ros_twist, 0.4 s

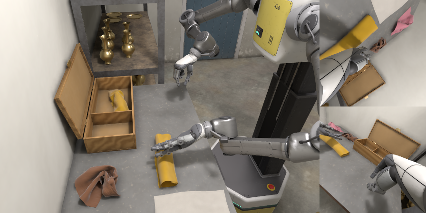R 481 -29 131, 9 19 -98, 97 21 13, 8, tips 16 33 134, 16 68 136, 7 47 80, -11 43 71. L 620 346 172, 86 -3 52, -52 -3 86, 32, tips 30 -105 101, 29 -155 105, 6 -150 124, -19 -157 105. Base. Camera 709 925 742, -9 -78 -61, -99 12 0

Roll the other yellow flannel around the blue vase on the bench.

right_twist: {linear: {x: 0.000, y: 0.000, z: 0.000}, angular: {x: 0.00, y: 0.00, z: 0.00}}
right_gripper: {position: 0.008}
right_thumb: {thumb_x: 0.000, thumb_y: 0.000, thumb_z: 0.000}
right_index: {index_x: 0.000, index_y: 0.000, index_z: 0.000}
right_middle: {middle_x: 0.000, middle_y: 0.000, middle_z: 0.000}
right_ring: {ring_x: 0.000, ring_y: 0.000, ring_z: 0.000}
left_twist: {linear: {x: -0.012, y: -0.001, z: -0.010}, angular: {x: 0.00, y: 0.00, z: 0.00}}
left_gripper: {position: 0.032}
left_thumb: {thumb_x: 0.000, thumb_y: 0.000, thumb_z: 0.000}
left_index: {index_x: 0.000, index_y: 0.000, index_z: 0.000}
left_middle: {middle_x: 0.000, middle_y: 0.000, middle_z: 0.000}
left_ring: {ring_x: 0.000, ring_y: 0.000, ring_z: 0.000}
cmd_vel: {linear: {x: 0.000, y: 0.000}, angular: {z: 0.000}}
